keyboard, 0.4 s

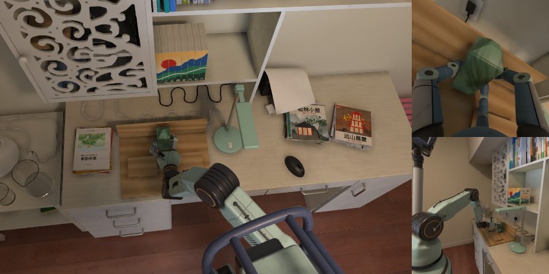R -55 1377 642, -14 31 94, 99 0 15, 47, tips 0 -43 147, 16 21 143, -17 20 143. Base. Camera 1457, 7 90 43, 100 -8 0

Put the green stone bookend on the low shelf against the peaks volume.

> r10 s2 x15 index 2 -1 1 middle -3 -1 1
